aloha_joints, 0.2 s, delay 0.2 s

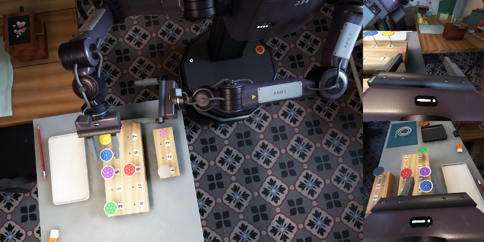R joints -40 53 75 116 -71 -7 -101, 426 -546 102, 81 -3 -58, -4 -100 0, 49. L joints 64 -17 -88 78 -19 -2 -118, 273 -440 52, -17 -95 -25, -98 18 -2, 110. Torso joints 536. Camera 531 -356 943, -19 4 -98, 16 99 1
[1.110, -0.298, -1.539, 1.358, -0.330, -0.044, -2.061, 1.00, -0.702, 0.921, 1.305, 2.029, -1.242, -0.129, -1.765, 0.44, 0.536]

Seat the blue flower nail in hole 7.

[1.108, -0.300, -1.539, 1.349, -0.344, -0.041, -2.048, 1.00, -0.710, 0.862, 1.262, 2.017, -1.190, -0.134, -1.845, 0.44, 0.536]
